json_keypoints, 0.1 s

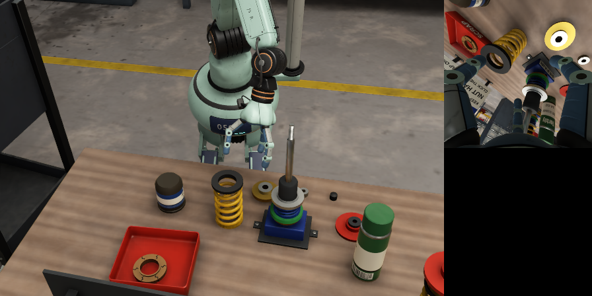R 394 86 201, 39 -18 -91, -5 98 -21, 116, tips 0 -66 146, 57 33 147, -57 33 147. Base. Camera 1410 129 1097, -75 -9 -65, -8 100 -4
{"arm": {"points": [347.6, 107.6, 309.9, 397.0, 19.9, 215.5, 390.8, 152.8, 187.0], "thumb": [0.0, -66.4, 146.5], "index": [57.0, 33.2, 146.5], "middle": [-57.0, 32.7, 146.9]}, "base": [0.0, 0.0, 0.000]}

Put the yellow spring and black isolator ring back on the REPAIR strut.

{"arm": {"points": [359.4, 78.4, 297.0, 403.7, -10.9, 201.4, 402.1, 122.8, 173.4], "thumb": [0.0, -66.6, 146.4], "index": [57.3, 33.4, 146.5], "middle": [-56.9, 33.0, 146.8]}, "base": [0.1, 0.0, 0.000]}
